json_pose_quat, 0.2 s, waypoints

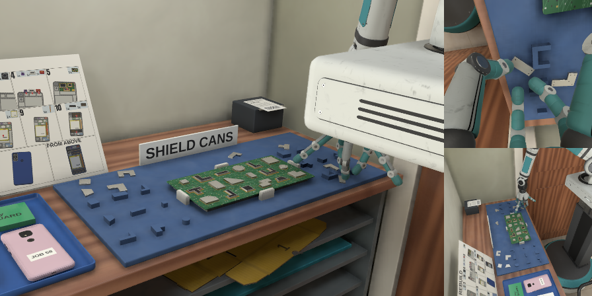R 397 -317 38, 0 0 -100, 34 -94 0, 30, tips 0 -23 147, 113 -37 129, 14 19 147, -14 19 147, -113 -36 129. Base. Camera -129 623 474, 66 -66 -36, -69 -72 5
{"arm": {"position": [0.397, -0.317, 0.038], "rotation": [0.002, -0.985, -0.174, 0.000], "gripper": 0.030, "thumb": [0.000, -0.023, 0.147], "index": [0.113, -0.037, 0.129], "middle": [0.014, 0.019, 0.147], "ring": [-0.014, 0.019, 0.147], "little": [-0.113, -0.036, 0.129]}, "base": [0.000, 0.000, 0.000]}

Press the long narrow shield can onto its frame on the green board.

{"arm": {"little": [-0.112, -0.036, 0.130]}}
